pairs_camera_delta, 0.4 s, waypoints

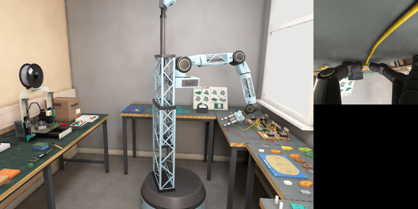R 723 180 2104, -46 54 71, -84 0 -54, 15, tips 0 -20 158, 30 125 156, 0 18 160, -30 125 157. Base. Camera 635, 0 -98 -21

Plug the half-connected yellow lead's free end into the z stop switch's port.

position x=-1 y=+1 z=+1 rotation rx=+0.1 ry=+0.1 rz=-0.1 grip=-7 thumb thumb_x=+0 thumb_y=+4 thumb_z=+0 index index_x=+0 index_y=-1 index_z=+0 middle middle_x=+0 middle_y=-5 middle_z=+0 ring ring_x=+0 ring_y=+0 ring_z=+0
